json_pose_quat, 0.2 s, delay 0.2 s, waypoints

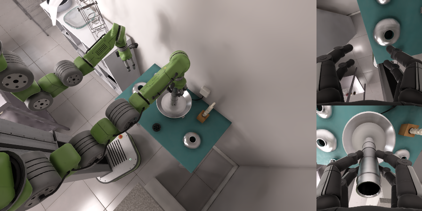R 664 -24 289, 0 0 -100, 48 -88 0, 22, tips 19 -19 147, 18 19 147, -18 20 147, -18 -20 147. L 513 312 235, 0 0 -100, 0 -100 0, 68, tips 18 43 147, 18 -42 147, -18 -42 147, -18 42 147. Base. Camera 424 -336 1065, 14 34 -93, 88 -47 -4
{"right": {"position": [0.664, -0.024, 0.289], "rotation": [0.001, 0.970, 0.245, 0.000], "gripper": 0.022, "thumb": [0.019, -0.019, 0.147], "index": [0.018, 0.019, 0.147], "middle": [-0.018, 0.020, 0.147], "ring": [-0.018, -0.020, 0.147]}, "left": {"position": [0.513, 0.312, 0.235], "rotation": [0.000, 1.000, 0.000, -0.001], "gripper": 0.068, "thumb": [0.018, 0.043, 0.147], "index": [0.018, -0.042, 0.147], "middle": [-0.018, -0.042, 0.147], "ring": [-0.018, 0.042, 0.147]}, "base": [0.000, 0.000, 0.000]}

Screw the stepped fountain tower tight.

{"right": {"position": [0.664, -0.024, 0.290], "rotation": [0.001, 0.955, 0.295, -0.001], "gripper": 0.012, "thumb": [0.019, -0.012, 0.142], "index": [0.018, 0.008, 0.141], "middle": [-0.018, 0.009, 0.141], "ring": [-0.018, -0.007, 0.141]}, "left": {"position": [0.512, 0.312, 0.236], "rotation": [0.000, 1.000, 0.000, 0.000], "thumb": [0.018, 0.042, 0.147]}}
